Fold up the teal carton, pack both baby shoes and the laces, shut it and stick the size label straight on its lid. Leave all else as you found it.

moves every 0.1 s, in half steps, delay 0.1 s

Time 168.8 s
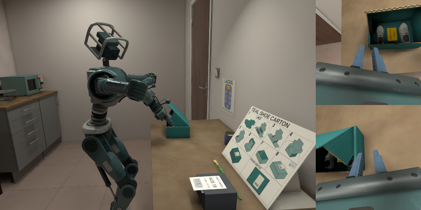C513 R527598544557581517508516402024e477530466 L502579607566574507470535411026e488530675

R596498496512494550540e530476531 L497430469534546521500
R603502503512496545500e546494547 L507442466533552516500
R601512510512496542500e557512565 L515454462531556507500
R595524515511496537500 L518460457530560502500
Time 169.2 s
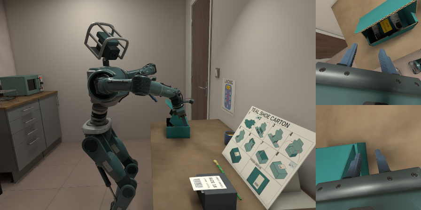C513 R548599544527593526503526404043e485528475 L503567600560580503438549439056e488515671

R583540524509498529500 L518462457529564501500
R562556534508500520540 L519468455526564498500
R536568540506500512539 L520480451519562491500
R510568539504500505500 L522498444507560483500
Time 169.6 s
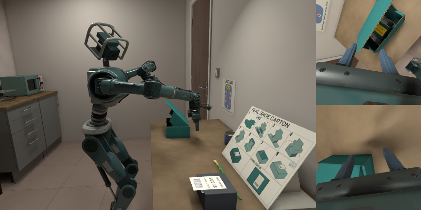C513 R561609550511594533500533406079e495538491 L507561590560579490421558482056e487511670

R489558534 L525518440493558478500e499528522
R476540524 L520522451488546479500e498536523
R470524518 L509512477
R474514509
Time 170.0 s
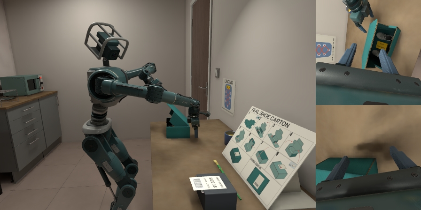C513 R558618556511594533500533406100e496542494 L511564581563570467426568503056e487516673

L498500499
hold
hold
hold
R496500499 L512522496500504500480
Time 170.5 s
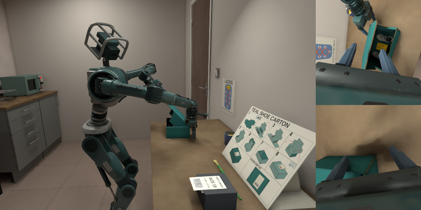C513 R556619556511594533500533406100e496542493 L511564581563570467426568502056e487517673

R493500500 L524544490500506500464
R493500500 L529546493
R494500501 L525534496500502500460
R494500501 L516518499500500500462
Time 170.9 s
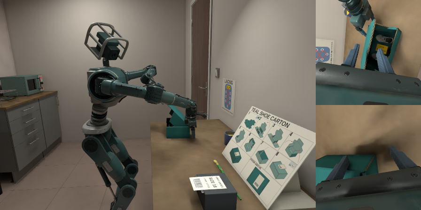C513 R555619556511594533500533406100e495542492 L515571579562570465427568504034e488522673

hold
hold
hold
R500500500
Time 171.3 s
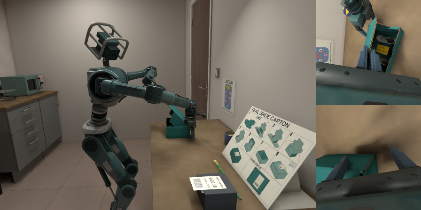C513 R554619556511594533500533406100e495542492 L517572579562570465427568504003e488523673

L500500500498500499500
L499502502499500487500
L497506500498500474500
L494512501498500457500
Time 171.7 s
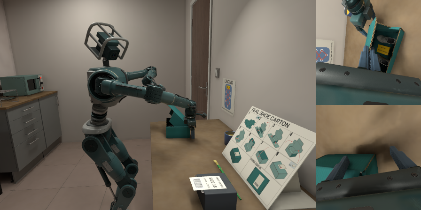C513 R554619556511594533500533406100e495542492 L516573579567566465431572504002e489525672

L494514501497500442500
Re498500499 L497516500495500433500e516562467
Re502494501 L500518500497498432500e516562460
L504518501497498432500e510570458
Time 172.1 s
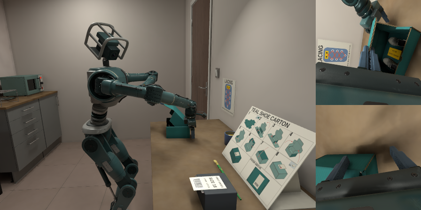C513 R555619556511594533499533406100e495541492 L515576579587533463465594502003e492537666

L507518500497498432500e495594472
L510520500497498432500e480608493
L510520500495498433500e470606498
L509518501497498444500e471582499
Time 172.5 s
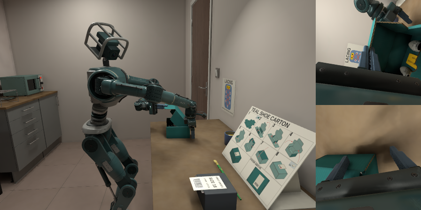C513 R555619556511594533499533406100e496541492 L516580579592487463513599498002e488557663

L507512500500498458500e478556497
L504506501500498476500e487532498
hold
L502498501
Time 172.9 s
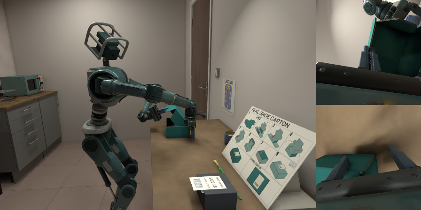C513 R554619556511594533499533406100e495541492 L518582579586464463538593497002e485565663

hold
hold
hold
L500508503500500514508e487510518
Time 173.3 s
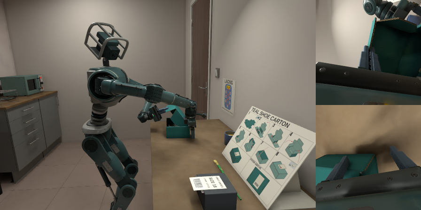C513 R554619556511594533499533406100e495541492 L518582579586464464537593497002e485565663

L500516503503500531500e481512531
L500522503504500539500e486502527
L504524501503500541508e496492519
L507526500502500546508e500486517
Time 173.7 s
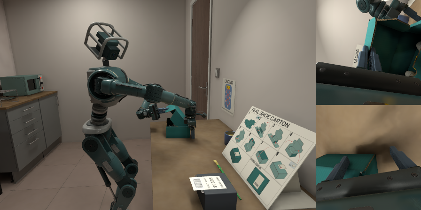C513 R555618556512594533499533406100e495541492 L517584579592484463516599498008e483565668

L506528499503500551510e501482516
L503530500504494557500e505482506
L500528500506488558507e509488491
L498532499509478560500e516496470
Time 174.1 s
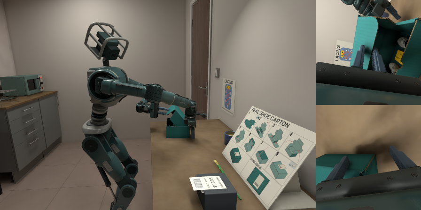C513 R555618556511594533499533406100e495541492 L518589579592519467480598501026e484562669

R499500502500498500500 L496534499515470562500e520502451
L494534498520468563500e521504439
L491532499522472559500e519504442
L491528499515484555500e512500465
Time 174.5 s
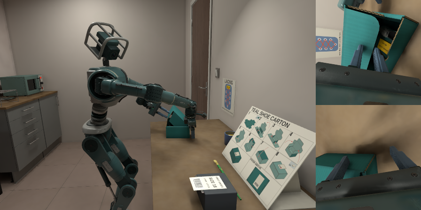C513 R555618556511594533499533406100e495541492 L517595580580559491441581504026e488563658

L491524499508496552503
L491526499504500547500
L488532499502500543500
L486536500502500536500
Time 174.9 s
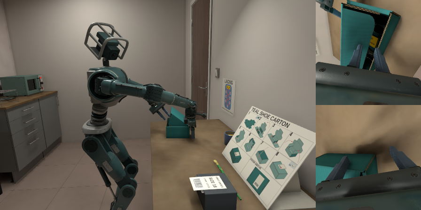C513 R555618556511594533499533406100e495541492 L514600580557582496418557505029e488563657

L486534500502500528500
L488532499501500520500
L491526499500500514500
L496518499
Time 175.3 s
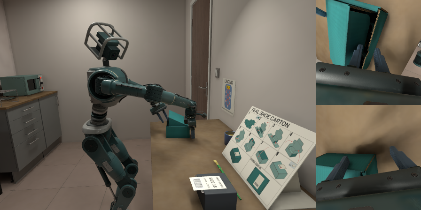C513 R555618556511594533500533406099e495541492 L512606580543590497410544506029e487565657

hold
hold
hold
L490492500500500500485
L484476506500502503500
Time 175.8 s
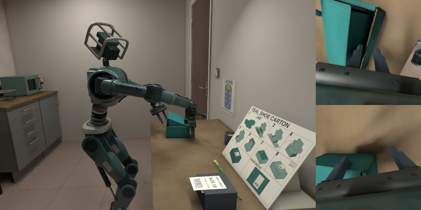C513 R555618556511594533499533406100e495541492 L511606580542590497410543506029e487566657

L490448525501504508500
L502426543501504516500
L518426544501504520500e509448536
L534442536501502520500e513436531
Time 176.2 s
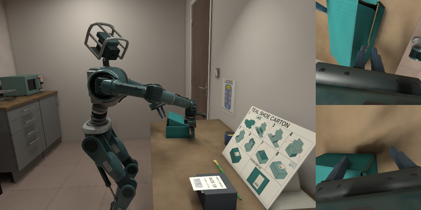C513 R554618556511594533500533406100e495541492 L510595586536593496407536508014e488558662

L551466521502500518500e512448514
R502496494500500500491 L558490509501500516500
R510476472500500497500 L550516501502500511500
R517452448496498495470 L538532498500500507500
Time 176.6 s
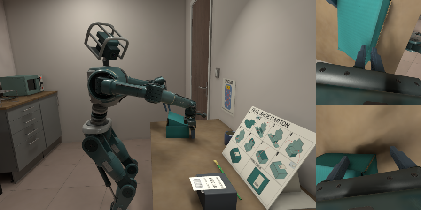C513 R555618555511594533500533406100e495540490 L521589590524597497403524509014e490552663

R509432438492488487500 L519546497499500504500
R495424441485476480500 L503554500500500503500
R481420440478462472500e464442443 L492560501
R472424436473454469462e455442439 L489560502
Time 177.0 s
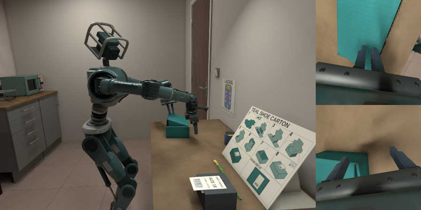C513 R555603543519594528515525404090e489530480 L524599589520598497402520509014e489556662

R469440422471452465500 L490556503
R472460407469452461500 L493546503
R474482391468454458500 L494532501
R476494381468456455500 L498510503
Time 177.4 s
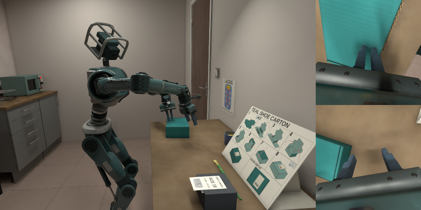C513 R549592526536592517550496414057e474525464 L522608589521598497403521509013e488560663

R475502375468458455500 L505484518500500503500
R474502377468458455500 L511454540501500506500
R474500380468458455500 L521430564500500507500
R474500380468460455500 L526424582500500510500
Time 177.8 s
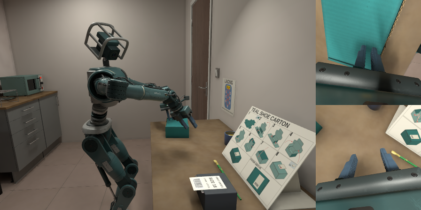C513 R543592500560579512567459438057e448531450 L524602595518598497402519509014e487556668

R474500387468462458500 L528428588502500511500
R475500397472464461500 L530434587502500511500
R481498419477470470500 L523452565
R487498445485480480500 L510478531500500503500
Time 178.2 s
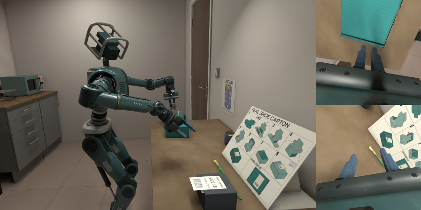C513 R538592478577561516563429468057e427534446 L530588613511599498401511509014e485548677

R492498465490486486500
R493502471492490490500
R493500471492490490500
R493498471491490489500e483506503
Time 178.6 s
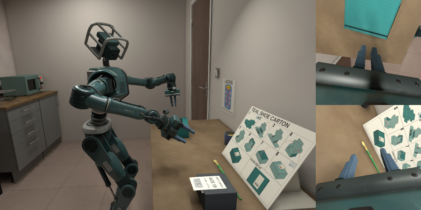C513 R536592470581555520558421479057e423534446 L530587615510599498401511509014e484548678

R493498468491490489500e479516502 Le500492503
R493498468491490489500
R491498464489488488500
R489500463489486485500
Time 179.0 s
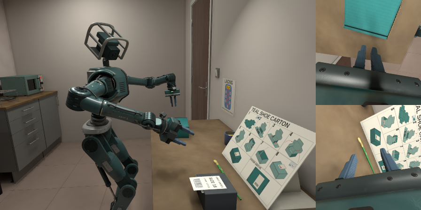C513 R535592464584549523553416488057e418539447 L530587615511599499401511509014e485547678

R489498460490484483500
R489500460489484485500
R489500460487484484500
R489500460487486484500
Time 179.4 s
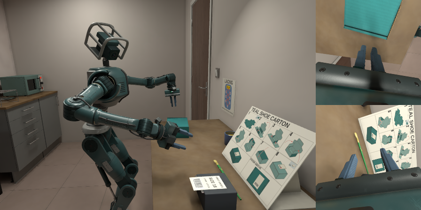C513 R532591455586541529543410500057e413551450 L530587615511599498401511509014e485547678

R491500474492490490500
R495500489498496496500
hold
hold
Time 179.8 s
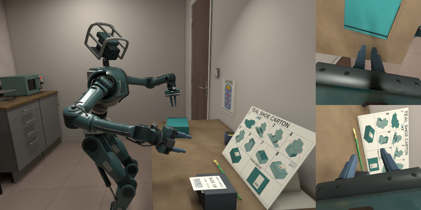C513 R531591451587537532537407506057e412556451 L530587615511599498401511509014e485547678

hold
R501500498
R499504492498504503500
R495508482497508505500e496496499
R492514473494510508500e496494499
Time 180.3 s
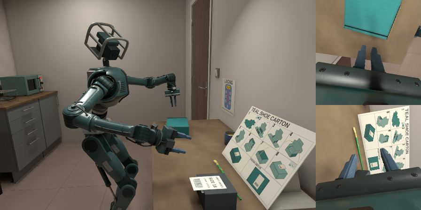C513 R531592449587539529539408507057e411555451 L530587615511599498401511509014e485547678

R492518463492514511500e494488498
R489520453489520512500
R488518448488522511500
R487514442488524511500
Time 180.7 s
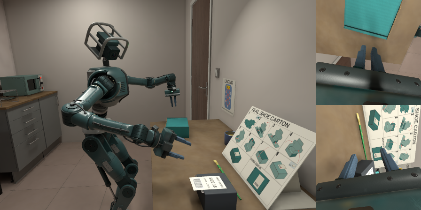C513 R528596440587548515547412508057e410551450 L530587615511599498401511509014e484547678

R489508439486524510500e501462491
R491502443484524506500e503464492
R495496445483522500500e502464494
R499488453483520496500e507462493
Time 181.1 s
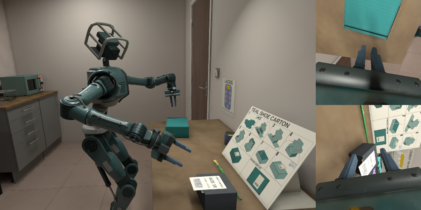C513 R526597428585552495552415509057e411543448 L530587615511599498401511509014e484547678

R506482460487516491500e509462494
R513478475489508488500e515464493
R514478488491502484500e519466494
R516478501494498484500e518472495
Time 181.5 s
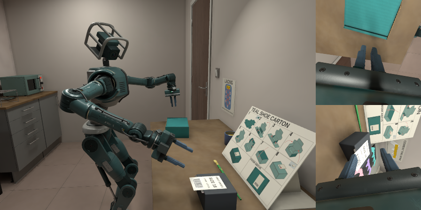C513 R528592422589544484546412513057e414536447 L530587615511599498401511509014e484547678

R515478510500492483500e519474494
R512476514504486483500e515478496
R508482520510482485500e514480498 Le500504500
R504484525512480489500e514482500
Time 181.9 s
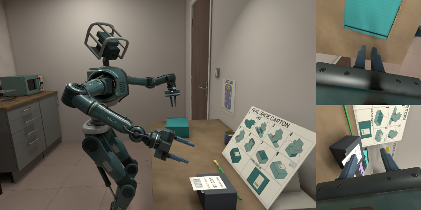C513 R531588425594533493534407514057e417531447 L530587615511599498401511509014e484547678

R498492528513480495500e512482501
R494498533514478498500
R490506535515478503500
R488512535515478506500
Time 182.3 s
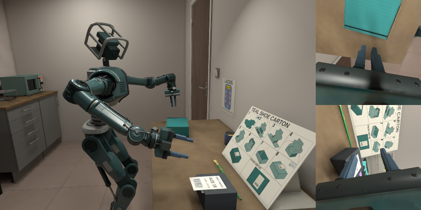C513 R530587431594531511530405510057e419528446 L530587615511599498401511509014e484547678

R485514531514482508500
R486514527513484509500
R488514521510488510500
R491512516507490507500
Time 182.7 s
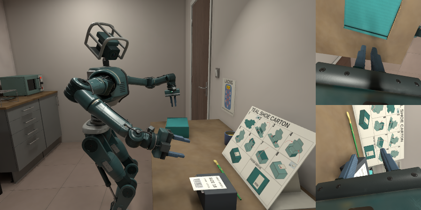C513 R527590437590535525535407504057e421527446 L530587615511599498401511509014e484547678

R495508511
R498502503500498503500
hold
hold
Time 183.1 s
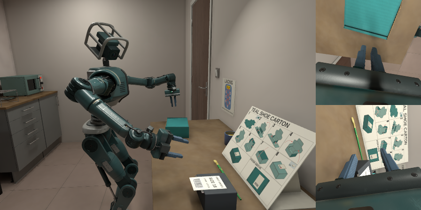C513 R526591438589537527537407504057e421527446 L530587615511599498401511509014e484547678

hold
L502500501
L501500506 B500498499
L499500512 B500496498
L497500515 B500494498
L496500519500498500500 B500492497
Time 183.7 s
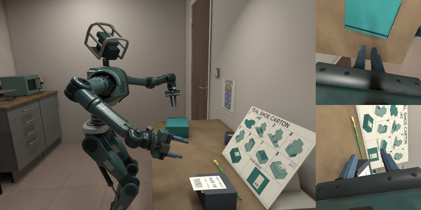C513 R526591437589537527538407504057e420527445 L531587615511599498401511510014e484547678

L496500527 B500490496
L495500531 B501488495
L495500535500498500500 B501487495
L495500538 B501486495
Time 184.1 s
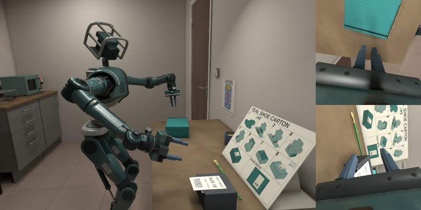C513 R524591431589537526537407504057e419527440 L531587615511599498401511510014e483547677

L494500540500498500500 B500485494
L493500541500498500500 B500484494
L492500543502496501500 B500484494
L493500544 B501484494
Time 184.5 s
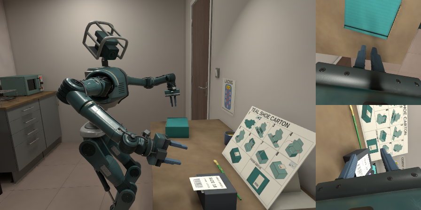C513 R522591423590537524538407503057e417527433 L530587615511599498401511510014e480547675

L495500543500498500500 B501484493
L494500540500498500500 B500484494
L492500539 B500485494
L494500537500498500500 B500486495
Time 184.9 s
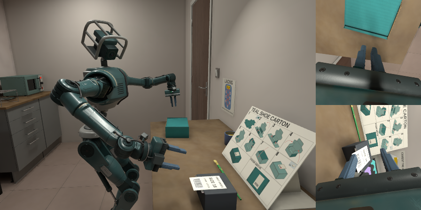C513 R520591414590537523538407502057e415527427 L530587615510599499401511510014e477546673

L496500534500498500500 B501487495
L497500529 B501489496
L497500525500498500500 B500491496
L498500520 B500493497
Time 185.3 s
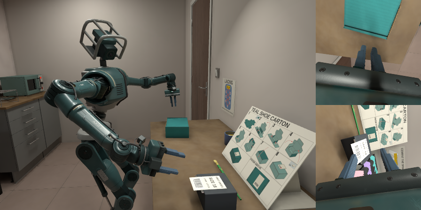C513 R518591407590537522538407502057e413527422 L531587615511599499401511510014e475546671

L498500513 B500495498
L498500506 B500497499
hold
hold
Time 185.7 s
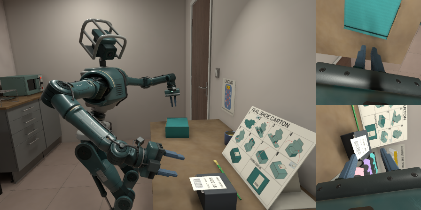C513 R517591405590537521538407501057e413527420 L530587615511599498401511510014e474546670

hold
hold
R504526498
R506546495
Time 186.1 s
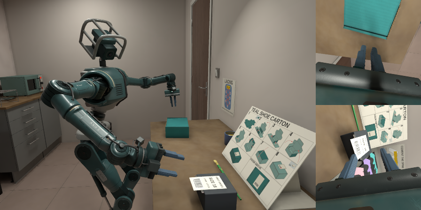C513 R517593405590537521538407502057e414528420 L530587615511599498401511510014e474546670

R507538497
hold
hold
hold
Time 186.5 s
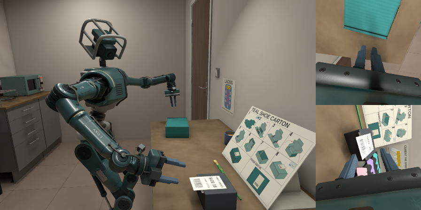C513 R518597404590537521538407502057e417530420 L530587615511599498401511510014e474546670

R522528503
R545552509500502500494
R554552511
R547534506
